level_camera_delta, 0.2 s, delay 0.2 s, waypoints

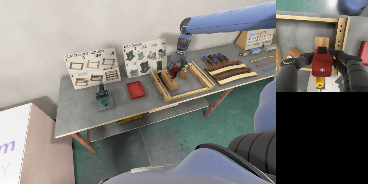R 293 676 754, 0 100 1, -95 0 -30, 36, tips 0 -30 176, 15 29 177, -15 29 177. Base. Head -17 51. Camera 851, 0 78 63, 100 0 0

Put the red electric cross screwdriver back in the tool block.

R500499500500500500487t500503500i500498500m500498500 B500500500
